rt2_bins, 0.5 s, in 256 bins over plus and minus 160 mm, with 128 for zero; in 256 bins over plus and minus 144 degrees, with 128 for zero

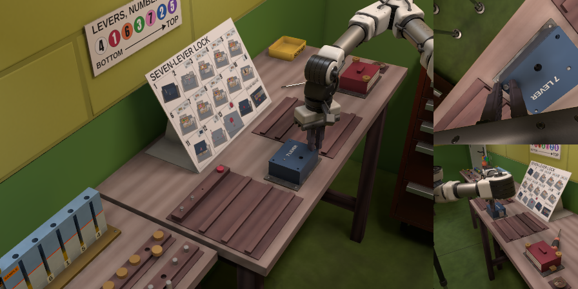R 538 132 52, -1 0 -100, 48 88 0, 13. Base. Camera 15 1150 882, 52 -61 -59, -78 -63 -4

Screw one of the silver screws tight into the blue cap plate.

0 128 128 129 128 127 182 226 128 128 128
